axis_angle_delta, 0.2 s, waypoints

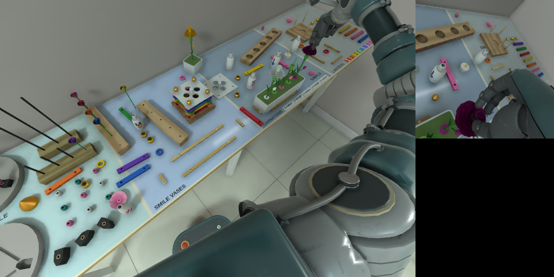R 520 -694 220, 0 0 -100, 74 -68 0, 14, tips 15 33 125, 24 63 126, 6 62 125, -10 40 66, -21 39 60. Base. Head -26 60. Camera 112 -36 619, 45 -21 -87, -43 -90 0

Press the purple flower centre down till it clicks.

position: 0.0 0.0 0.0; rotation: 0.69 0.68 -0.24 0.1; gripper: 0.0; thumb: 0.0 0.1 -0.1; index: -0.1 0.0 0.0; middle: 0.0 -0.5 0.0; ring: 0.0 0.0 -0.1; little: 0.0 0.0 0.0
base: 0.0 0.0 0.0
